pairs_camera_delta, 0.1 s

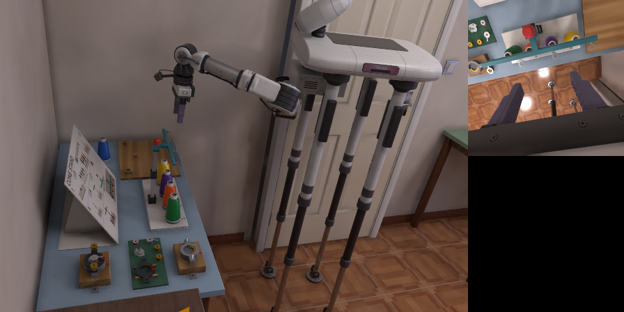R -202 -149 1479, -18 87 46, -28 -49 82, 70. Base. Camera 998, 11 -87 -49

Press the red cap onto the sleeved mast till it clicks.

done
